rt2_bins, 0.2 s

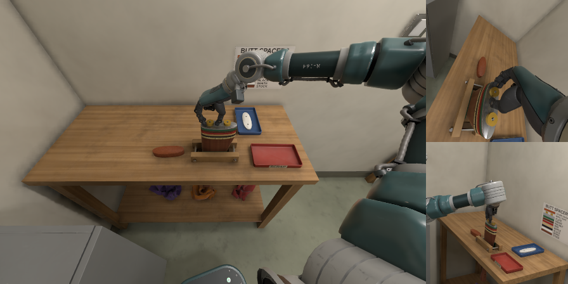R 539 -142 998, 2 0 -100, 54 84 1, 31, tips 15 26 124, 24 68 125, 6 74 125, -10 41 66, -22 39 59. Base. Head -18 48. Camera 137 -20 1365, 63 -20 -75, -30 -95 1

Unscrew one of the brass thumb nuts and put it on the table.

0 128 129 128 129 127 116 181 128 129 128 128 125 128 128 128 128 128 128 128 128 128 128 128 128 128 128 128
